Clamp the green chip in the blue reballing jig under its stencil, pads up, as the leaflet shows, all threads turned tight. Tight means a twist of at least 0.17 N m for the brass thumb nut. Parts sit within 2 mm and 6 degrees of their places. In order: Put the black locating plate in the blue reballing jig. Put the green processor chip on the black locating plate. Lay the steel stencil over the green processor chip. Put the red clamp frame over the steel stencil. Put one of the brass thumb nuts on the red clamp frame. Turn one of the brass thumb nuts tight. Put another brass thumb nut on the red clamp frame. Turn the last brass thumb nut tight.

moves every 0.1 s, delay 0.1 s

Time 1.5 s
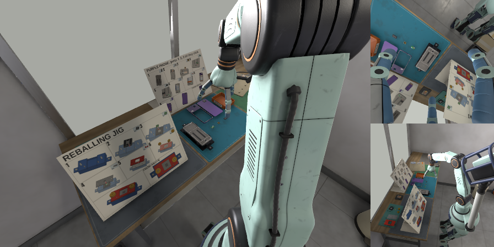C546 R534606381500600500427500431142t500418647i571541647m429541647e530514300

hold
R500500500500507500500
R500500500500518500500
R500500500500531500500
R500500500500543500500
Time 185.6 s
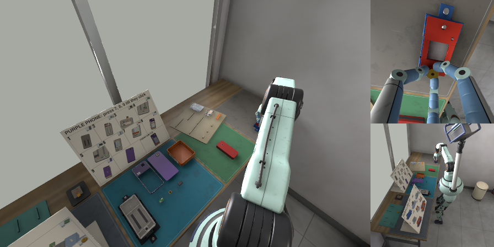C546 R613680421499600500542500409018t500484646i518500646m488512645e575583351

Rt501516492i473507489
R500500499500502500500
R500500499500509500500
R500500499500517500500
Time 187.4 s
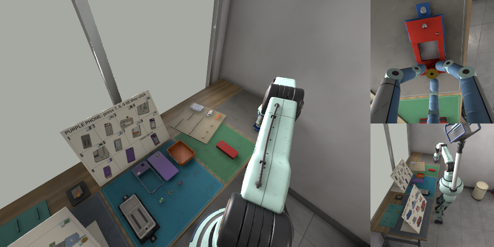C546 R613679421499600500509500400031t500476647i522506646m482515646e575583351

Rm498498500
R500500500t500501500i500505501m499499500
R500498500
R499493500
R497487499500499500500i500499500
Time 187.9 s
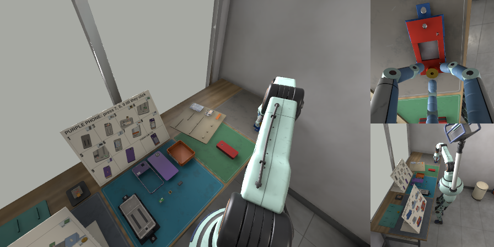C546 R613679421499600500509500400036t500474647i523514647m478513646e575583351

R488481497500496500500
R476475496500494500500
R460474493500491500500
R447477490499488500500
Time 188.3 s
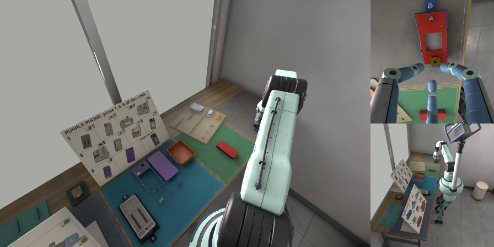C546 R607671420499600501514501401036t500474646i523513647m478513646e571573350

R438482489499486500500
R434487488499485500500
R432492487499484500500
R433495487500483501500
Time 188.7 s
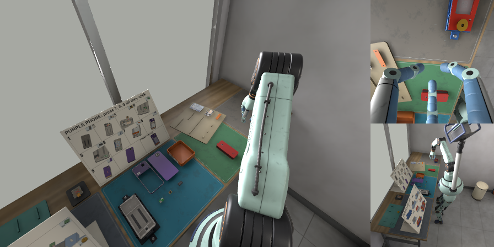C546 R582663416500600500534500406036t500474646i523513647m478513646e556554347

R433496488500482501500
R433496488499482501500
R432497488499481501500
R433497488499481501500
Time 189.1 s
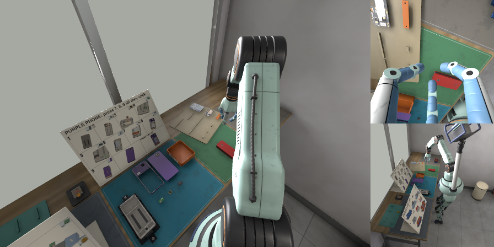C546 R549661409500600500560500420036t500474646i523513647m478513646e537543343

R432497487500481500500
R432496487500481500500
R433496488499481501500
R433497488499480501500
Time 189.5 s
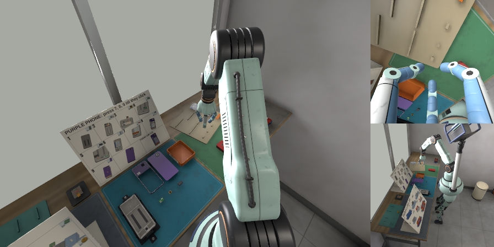C546 R519659403500600500581500441036t500474646i523513647m478513646e522540339

R438497489500482501500
R444497489500484501500
R459498492500488501500
R475499496499492501500
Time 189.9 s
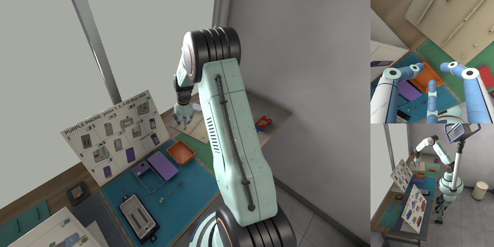C546 R495658399500600500593500462036t500474646i523513647m478513646e512539336

R488500498
hold
hold
hold
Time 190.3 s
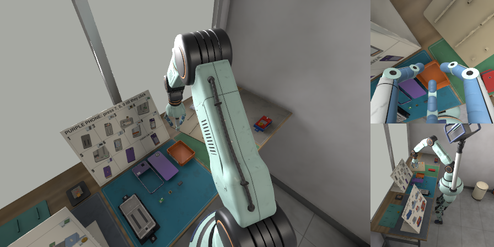C546 R488658397500600499595500469036t500474646i523513647m478513646e509540335

hold
hold
R501499501
hold
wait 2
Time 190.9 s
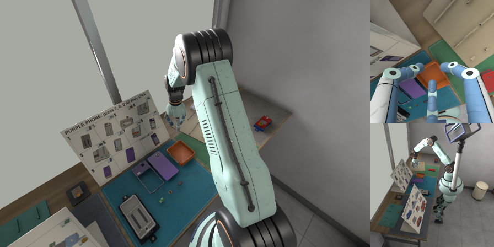C546 R489658398499600499595500469036t500474646i523513647m478513646e509540335

B500502500
B500507500
B499515500
B499523500
B499528500
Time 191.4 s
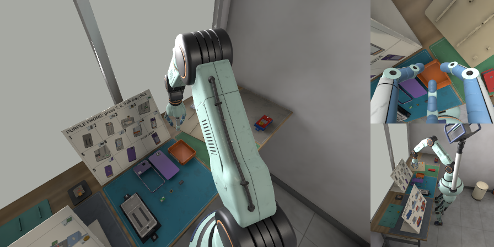C547 R488658397499600499595500469036t500474646i523513647m478513646e508540335

B499530500
B499531500
B499528501
B499524501
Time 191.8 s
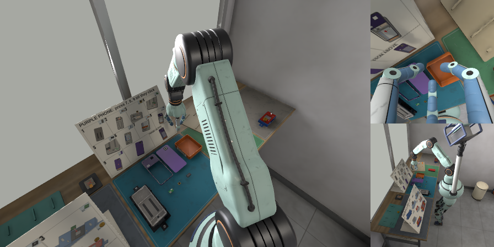C546 R489658398499600499595500469036t500474646i523513647m478513646e508540334

B499517500
B499509500
hold
hold
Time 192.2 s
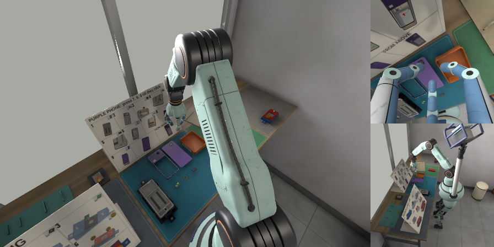C546 R489658398500600499595500469036t500474646i523513647m478513646e510540336

hold
hold
hold
hold
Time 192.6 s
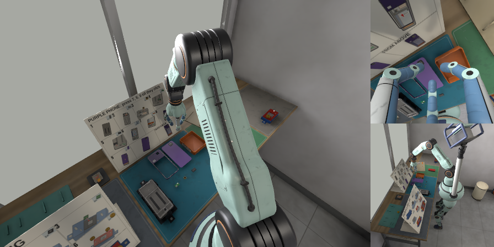C546 R489658398499600499595500469036t500474646i523513647m478513646e509540335

hold
R494500494500498500500
R486500487500494500500
R474500477500490500500
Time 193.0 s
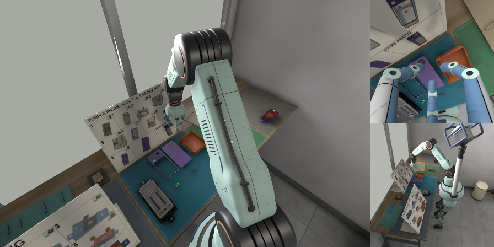C546 R487658396499600499596500471036t500474646i523513647m478513646e509540335

R463500467500486500500
R456500461500483500500
R452500457500480500500
R451500456500480501500
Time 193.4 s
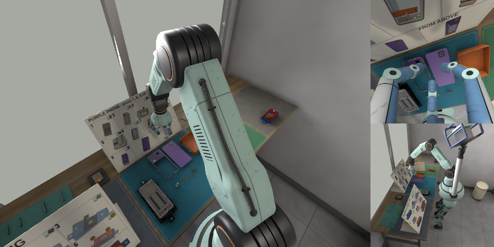C546 R468658379500600499600500497036t500474646i523513647m478513646e499535326

R450499455500479501500
R451500455499479500500
R450500455499479501500
R451500456500480501500
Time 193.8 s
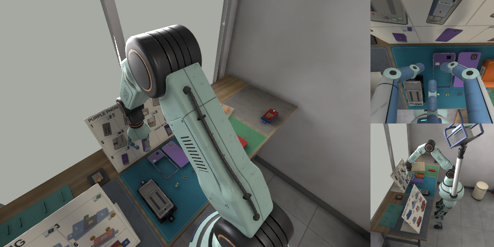C546 R449658362500600499597500525036t500474646i523513647m478513646e491534318

R450500455500479501500
R450501455499480501500
R451502456499480500500
R451505456500480500500
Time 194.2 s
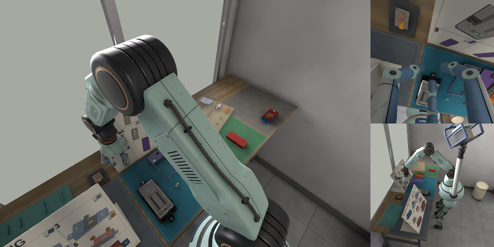C546 R425658339500600500583500556036t500474646i523513647m478513646e478536307

R450507455500481501500
R451509455499481501500
R451511456499481501500
R451513456500482501500
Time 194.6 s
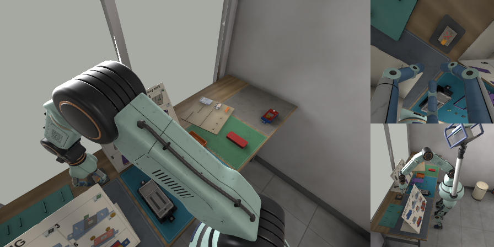C546 R406661322500600500565500576036t500474646i523513647m478513646e469542300

R452515457500483501500
R453517457500484501500
R454518458500485501500
R457518461500486501500
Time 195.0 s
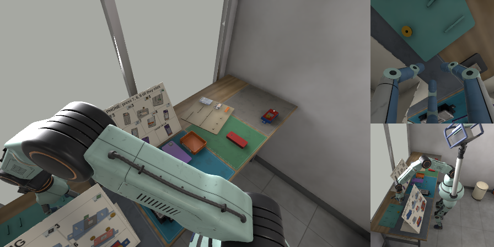C546 R382669301500600500541500591036t500474646i523513647m478513646e453559288

R463516467500488501500
R472512475499491501500
R482507484499495501500
R491503493500498501500
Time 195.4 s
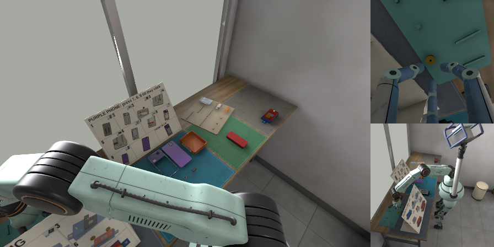C546 R370674290500600500529500596036t500474646i523513647m478513646e447570282

hold
hold
hold
R500504501
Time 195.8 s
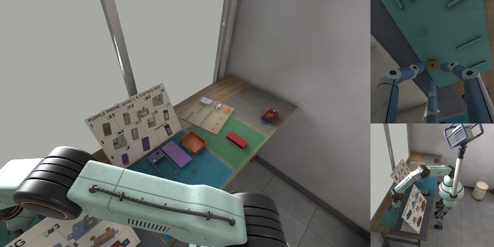C546 R369674289500600500528500596036t500474646i523513647m478513646e446573281

R501509501
R501515501
R501519501
R501517500
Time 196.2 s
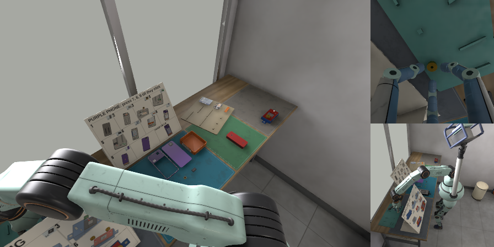C546 R369679289500600500528500596036t500474646i523513647m478513646e445575281

R501514500
R501509500
R500505500
hold
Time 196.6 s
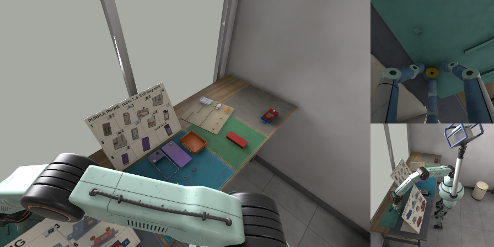C546 R369684289500600500528500596036t500474646i523513647m478513646e444578282

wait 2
Rt500505500i495498500m504497500
hold
Rt500505500i495498500
Rt500505500i495497500m504498500
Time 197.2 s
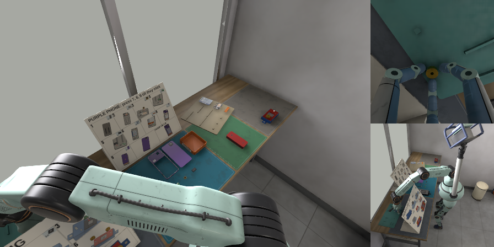C546 R369685289499600500528500596030t500477647i520512647m480512646e444579282

Rt500505500i496497500m504498500
Rt500505500i496497500m504498500
Rt500500499i499499500m504498500
Rt500503499i496498498m503498499
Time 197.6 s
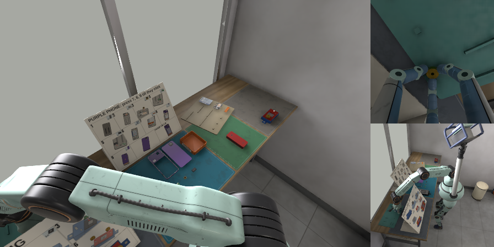C546 R369685289499600500528500596021t500482647i516510647m484510647e444579282

Rt500507497i490494495m508495496
Rt500512495i485491492m513492493
Rt500513494i484490491m515492491
R500498500
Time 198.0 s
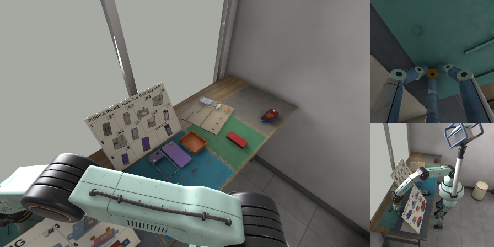C546 R369685289499600500528500596019t500483646i515509647m485508646e444579282

R500495500m514493492
R500491500
R500485500500499499500m513494493
R500480500
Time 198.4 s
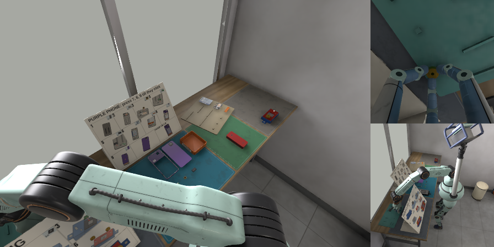C546 R369681289500600500527500596018t500483646i515509647m485508646e445576281

R500481500
R500486500
R500492500
R499496500
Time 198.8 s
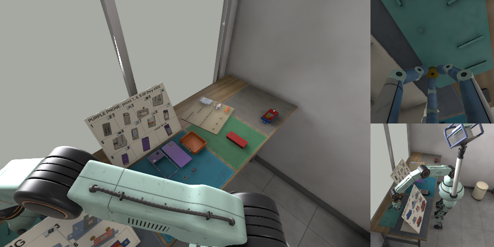C546 R369675289500600500527500596018t500483646i515509647m485508646e446573281

hold
hold
hold
R506498505501498500500
R513495512501494500500
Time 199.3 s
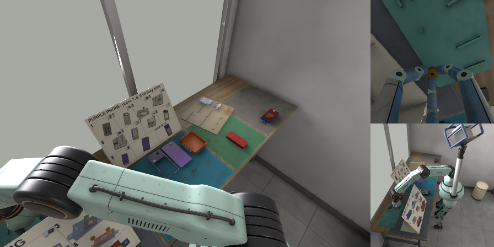C546 R369674289500600500527500596018t500483646i515509647m485508646e446573281

R524490522500489500500
R534486532499485500500i485490491m514495493
R542483538500482500500
R546482542500481499500
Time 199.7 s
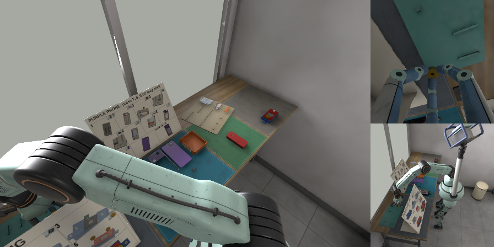C546 R381670300499600500509500600018t500483646i515509647m486508646e454557289

R547483543500480499500
R546484543500481499500
R547486543500482499500
R549487545500482499500
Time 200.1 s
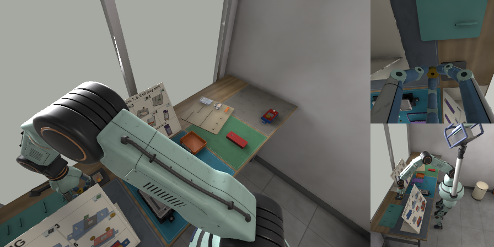C546 R401662319499600500480499598018t500483646i516509647m486509646e466543298

R548489545500482499500
R548492545500483499500
R547496544500484499500
R547498544500484499500
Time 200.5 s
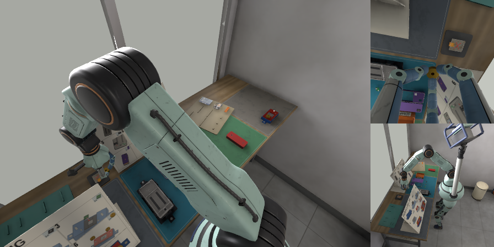C546 R420659336499600500458500591018t500483646i516509647m486509646e476537305

R548499544500485499500
R549499545501485499500
R549500545501485499500
R549500546500484500500
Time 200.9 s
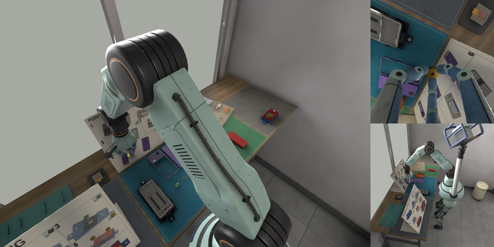C546 R441658355499600500438500578018t500483646i516509647m486509646e486534314

R548500544500485500500
R549501545501485499500
R549501545501484499500
R548500544500484499500
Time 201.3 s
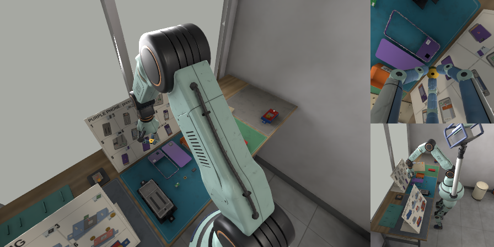C546 R465658377499600500420499560018t500483646i516509647m486509646e499536326

R544500541500485500500
R539500536501487500500
R528500526501491499500
R517500516501494499500
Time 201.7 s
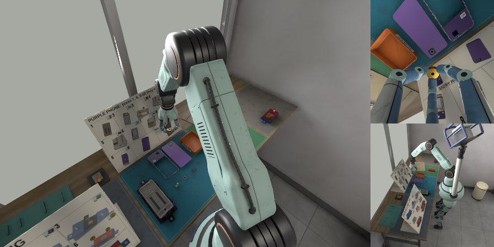C546 R482658393499600500410499543018t500483646i516509647m486509646e506538332

R508501508
R502500502
hold
hold
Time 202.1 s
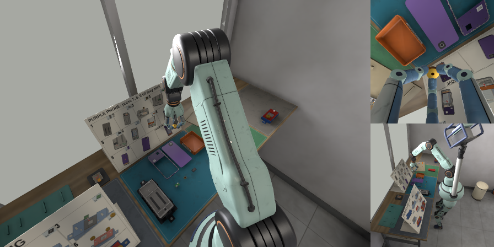C546 R486658397499600500407499538018t500483646i516509647m486509646e508540335

hold
hold
B500499500
B500495500
B500490500
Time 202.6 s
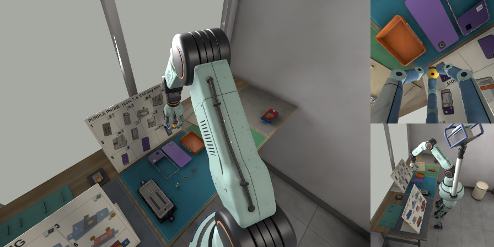C546 R486658397500600500408500538018t500483646i516509647m486509646e508540335

B500484500
B500479500
B500475500
B500472500
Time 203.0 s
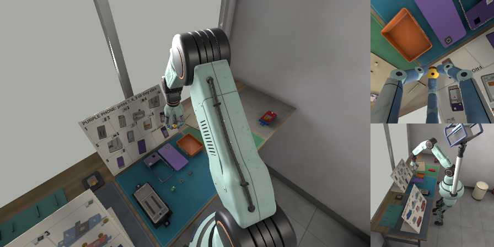C546 R486658397500600500408500538018t500483646i516509647m486509646e507540334

B499469500
B499467500
B500464501
B500464501
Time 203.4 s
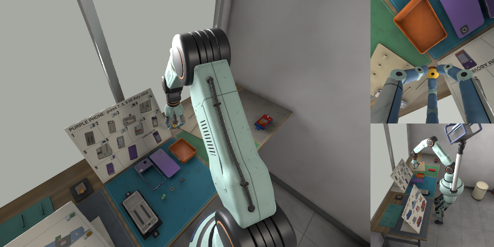C546 R486658397500600500408500538018t500483646i516509647m486509646e507540333

B500464500
B500464500
B499466500
B499467500
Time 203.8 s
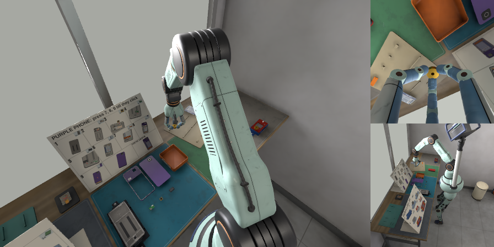C546 R486658397500600500408500538018t500483646i516509647m486509646e506540333

B500471500
B500474500
B500478500
B500483500
